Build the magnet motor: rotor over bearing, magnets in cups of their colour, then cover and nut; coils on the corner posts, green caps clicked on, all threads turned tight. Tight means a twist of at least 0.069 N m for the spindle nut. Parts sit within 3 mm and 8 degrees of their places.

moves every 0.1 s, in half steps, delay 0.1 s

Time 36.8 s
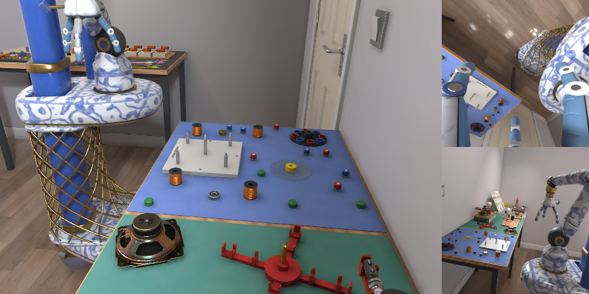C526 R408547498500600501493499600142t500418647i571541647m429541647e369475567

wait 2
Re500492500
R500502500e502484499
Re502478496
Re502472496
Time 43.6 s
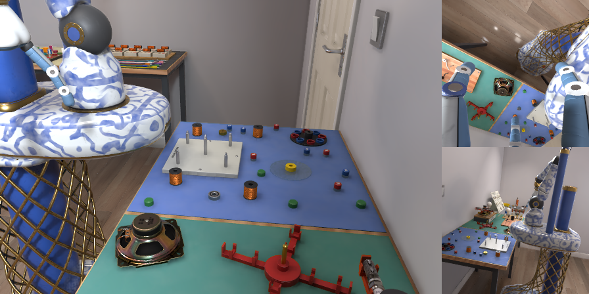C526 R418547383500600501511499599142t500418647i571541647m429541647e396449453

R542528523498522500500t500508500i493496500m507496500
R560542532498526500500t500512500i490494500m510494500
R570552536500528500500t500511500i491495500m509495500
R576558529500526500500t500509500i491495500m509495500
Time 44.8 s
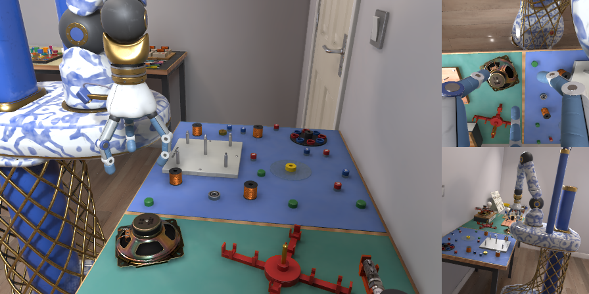C526 R465581404499600500565501576082t500446647i540523647m460523647e459451449

R564556556500526496500t500508500i489494500m510494500e561530510
R564558554502526498500t500509500i489494500m511494500e565534514
R567558552502526498500t500511500i489494500m511494500e561538512
R571558548500526496500t500512500i495497500m505497500e559542514
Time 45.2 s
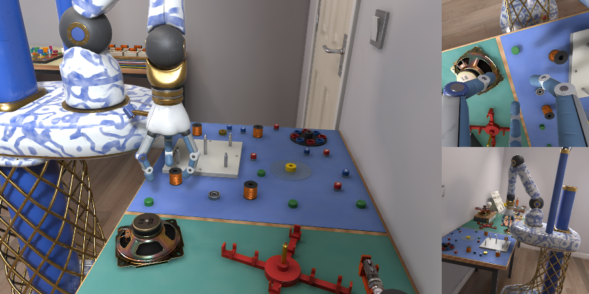C526 R479594416499600500579501561057t500456647i528516647m472517647e474460452

R573556543500526496500t500513499i495497499m505497499e557546516
R571554540502526498500t500513499
R564548534502526498500t500508497i487493495m513492495
R550538527500526496500t500501500i499499500m501499500
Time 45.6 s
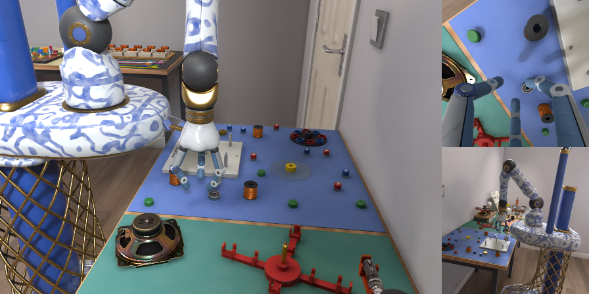C526 R494606424499600500590501543038t500471646i522513646m477513646e487471458

R535528518500524496500t500501500i499499500m501499500
R519514509502514498500t500512497i490494495m510494495
Rt500500501i503502501m497502501
Rt500501500i499499500m501499500
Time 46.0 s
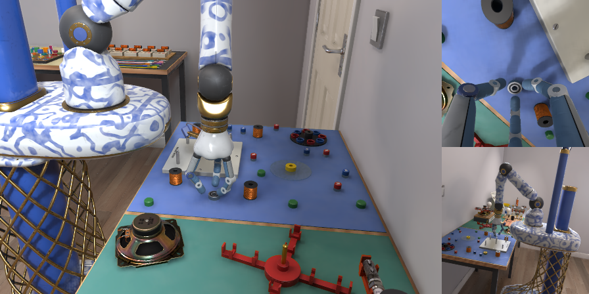C526 R498610427500600500595500532022t500478644i515509643m485509643e490474459

Rt500495502i508505503m492505503
R502500500i505503502m495503502
Rt500499501
R502500498t500500501i502501501m499501501
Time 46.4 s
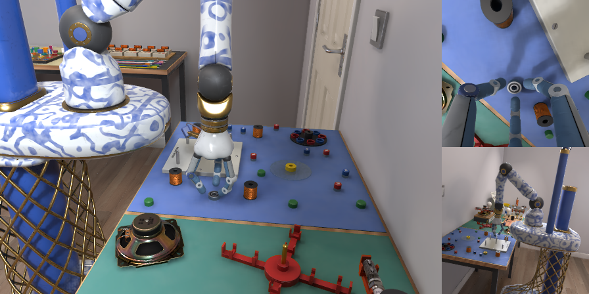C526 R499610427500600500595500533037t500473646i523513646m477513646e490474459

R504502496
R505504492
R504506494
R502508498
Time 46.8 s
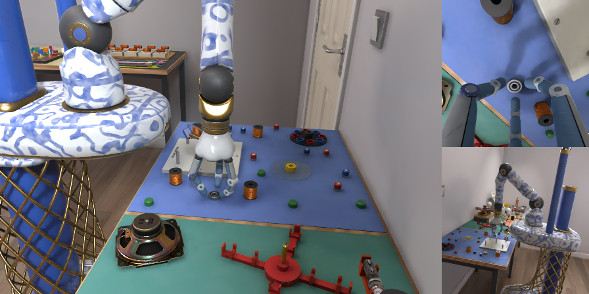C526 R500611426500600500595500533037t500473647i523513647m477513647e491475458

R500510500
R500512500
R500510500
R498510500
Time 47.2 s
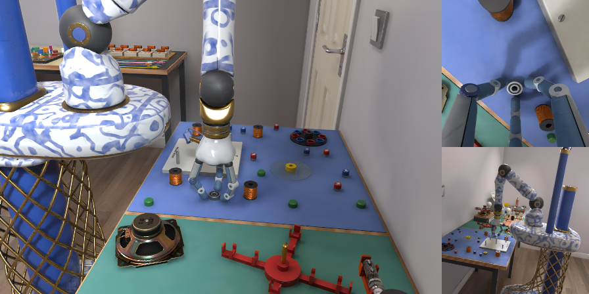C526 R500613425500600500594500533037t500473647i523513647m477513647e492477457

R500500500
hold
R500500500
hold
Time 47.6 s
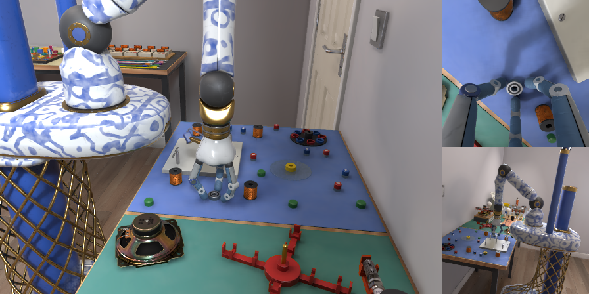C526 R500613425500600500594500533037t500473647i523513647m477514647e492477456

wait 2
Rt500504500i497498500m503498500
Rt500506500i496497500m504497500
Rt500506500i495497500m505497500
Rt500506500i495497500m505497500
Rt500506500i495498500m505497500
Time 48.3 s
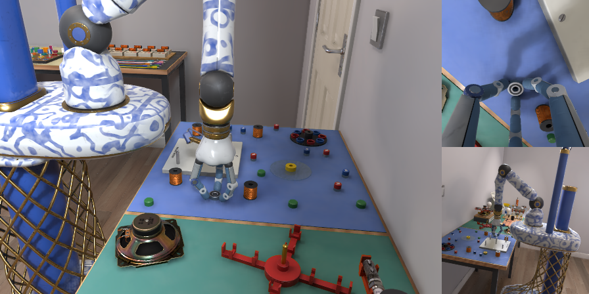C526 R500613425500600500595500533027t500479647i519511647m481511647e492477456

Rt500501500i499500500m505497500
Rt500504498i496497498m504497498
Rt500509495i489493494m510494494
Rt500514493i483490491m516491491
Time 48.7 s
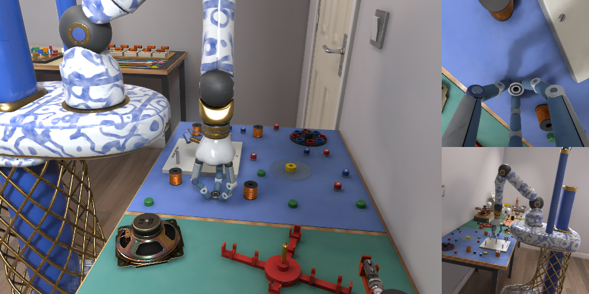C526 R500613425500600500594500533024t500481647i518511647m483510647e492477456

Rt500514493i482490490m517490490
R498498504m516490491
R497484520t500513494
R495470542
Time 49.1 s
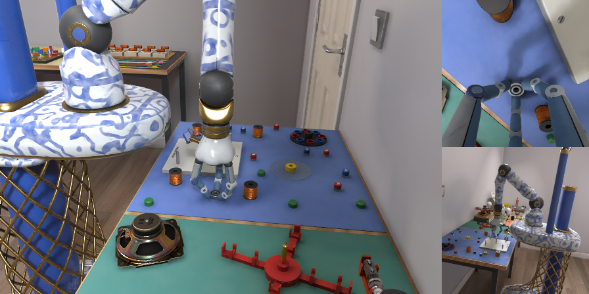C526 R499612427500600500595500533022t500482646i517510646m484510646e491475458

R490462569
R487458585
R486456591
R486458593500500500500e435464582
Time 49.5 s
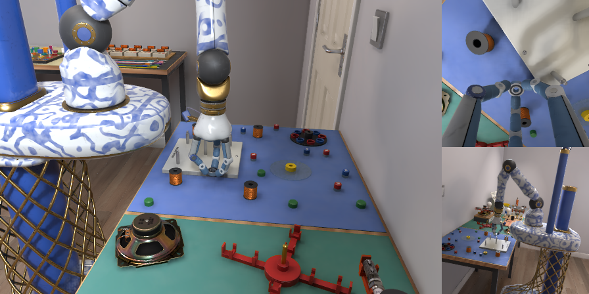C526 R497603445500600500595500533022t500482646i517511646m483510646e480466472

R486460595e431470581
R486462595500500500500e426472571
R488466587
R489474579
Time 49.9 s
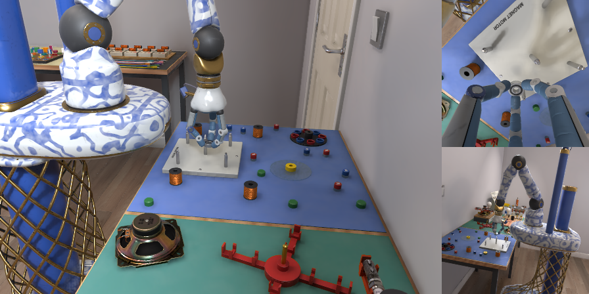C526 R493595466500600500595500532022t500482646i517511646m483510646e464460488

R492488561
R495498540i484489491
R499502520
R500500506
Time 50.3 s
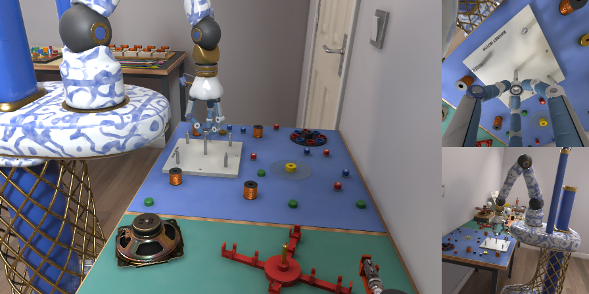C526 R492593475500600500595500532022t500482646i518510646m484510646e458459493

hold
hold
hold
R496504498
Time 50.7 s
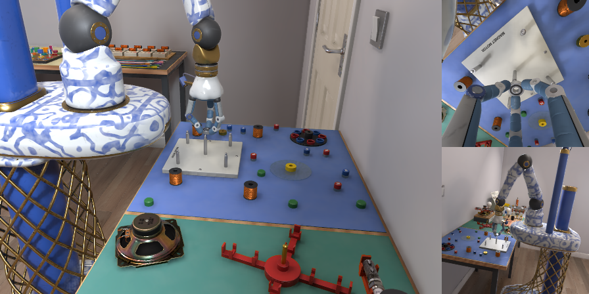C526 R492593475500600500595500532022t500482646i518510646m484510646e458459493

R492508499
R494508500
R498508500
R498510498
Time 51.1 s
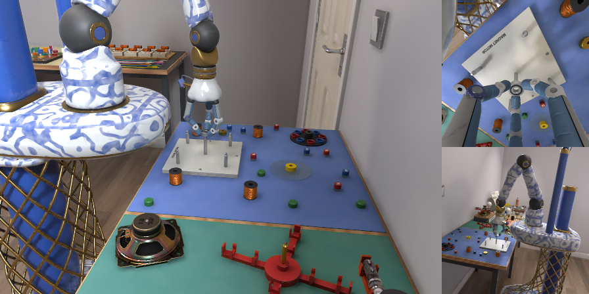C526 R491595475500600500595500532022t500482646i518510646m484510646e460460492

R498512500
R500512500
R500510500
R500508500
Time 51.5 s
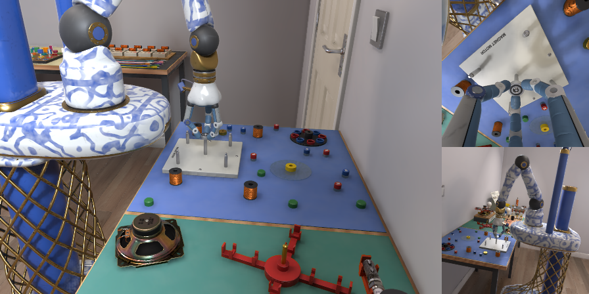C526 R491598475500600500595500532022t500482646i518510646m484510646e463461492

hold
R500498500
hold
hold
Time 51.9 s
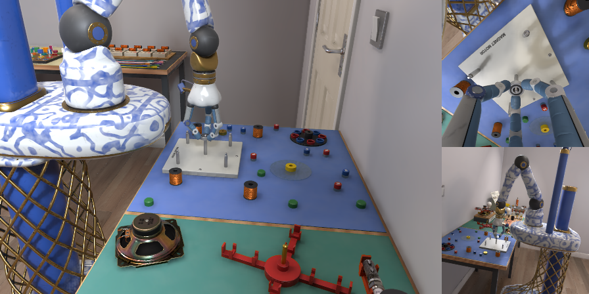C526 R491598475500600500595500532024t500481647i519511647m483511646e463461492

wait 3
Rt500508497i489494495m510494495
Rt500501499i498499499m502499499
Rt500499500i501500500m499500500
Rt500499500i501501500m499501500
Rt500498500i501501500m498501500
Rt500498500i502501500m498501500
Rt500496500i504502500m497502500
Ri503501500m498501500
Rt500497500i501500500m498501500
hold
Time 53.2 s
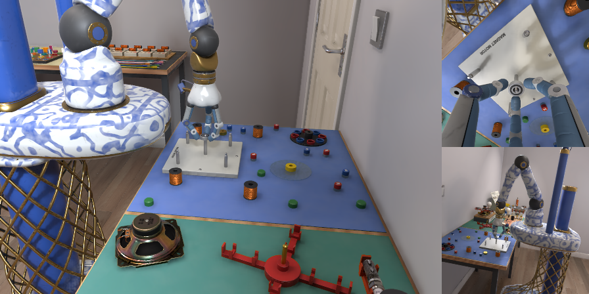C526 R490598475500600500595500532033t500476647i523513647m480513646e463461492

R502494500t500499500i499500500m499500500
R502482500m499500500
R502476502
R502486500
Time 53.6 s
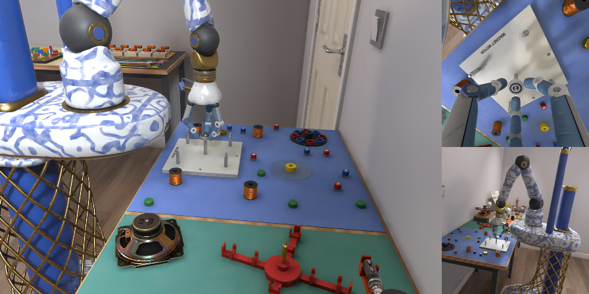C526 R491595475500600500595500532034t500475647i522512647m479513647e460459492

R502496500
hold
hold
Rt500505500i496498500m504498500
R500498500i491495500m508495500
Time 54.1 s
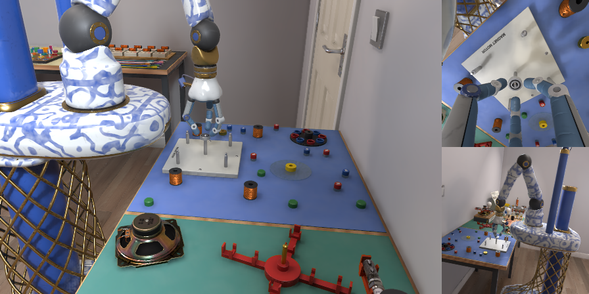C526 R491594476500600500595500532034t500475647i522513647m478513647e459459492

Rt500505500i495497500m506496500
R500500500t500505500i495497500m504497500
R500502500t500503500i499499500
R500504500t500508497i490494495m510494495
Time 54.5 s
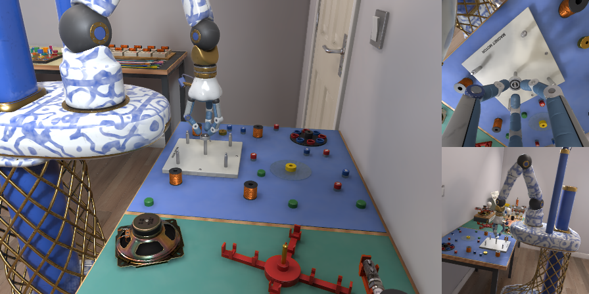C526 R491594476500600500595500532020t500482647i515509647m485509647e459459492

R500508500t500502500i498499500m502499500
R500512500t500506497i492495496m508496496
R500516500t500511495i486492492m513492492
R498520498t500499501i503502502m497502502
